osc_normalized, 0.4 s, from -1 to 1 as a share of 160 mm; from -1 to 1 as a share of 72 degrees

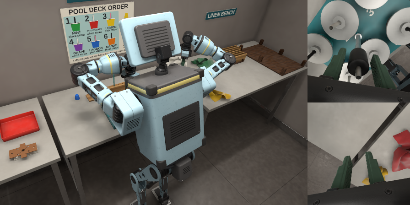R 334 -411 264, 0 0 -100, 74 -68 0, 26. L 352 22 194, 0 -1 -100, -90 -44 1, 46. Base. Camera -671 648 1086, 59 -49 -64, -58 -81 9

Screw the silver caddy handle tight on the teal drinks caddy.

[0.000, 0.000, 0.000, 0.000, 0.000, 0.000, 0.53, 0.000, 0.000, 0.000, 0.004, 0.004, 0.620, 0.16, 0.000, 0.000, 0.000]
